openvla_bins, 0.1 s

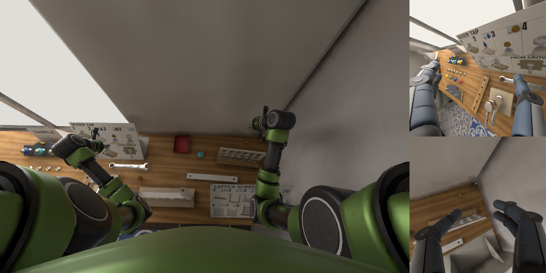R 309 -43 772, 41 11 90, 90 12 -43, 56, tips 0 -37 146, 12 36 146, -12 36 147. L -585 31 757, -63 -10 77, 73 26 63, 126, tips 0 75 145, 12 -74 147, -12 -74 147. Base. Head 0 60. Camera 1041, 0 -47 -88

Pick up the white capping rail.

116 140 135 121 125 110 117 128 128 128 128 128 128 128 128 128 128 128 128 128 128 128 255 128 128 128 128 128 128 128 128 128 128 128 128 128 128
